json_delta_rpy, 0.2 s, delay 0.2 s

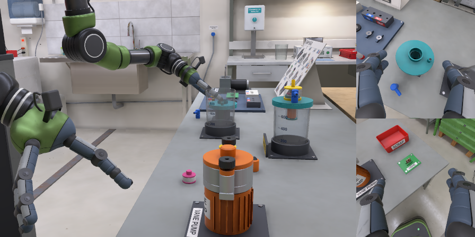R 495 -294 129, 69 -24 -68, -33 -94 0, 126, tips 0 -75 146, 12 74 147, -12 74 147. L 371 617 98, 64 43 -64, 58 -82 3, 116, tips 0 67 145, 12 -66 147, -12 -66 147. Base. Camera 810 -653 351, -41 88 -25, 91 41 -2

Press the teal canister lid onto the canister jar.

{"left": {"position": {"x": 7.7, "y": 4.9, "z": -12.2}}}
